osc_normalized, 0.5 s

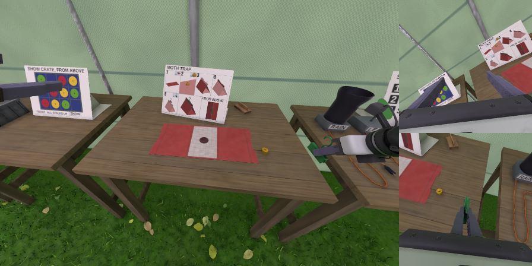R 516 -402 115, 54 5 -84, 10 -100 0, 10. L 452 468 388, 96 6 -29, -7 -90 -43, 128. Base. Head 6 41. Camera 153 9 493, 75 8 -66, 10 -99 0

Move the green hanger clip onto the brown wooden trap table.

[0.510, 0.129, -0.278, 0.003, 0.031, -0.160, 1.00, 0.000, 0.000, 0.000, 0.000, 0.000, 0.000, -1.00, 0.000, 0.000, 0.000, 0.000, 0.000]
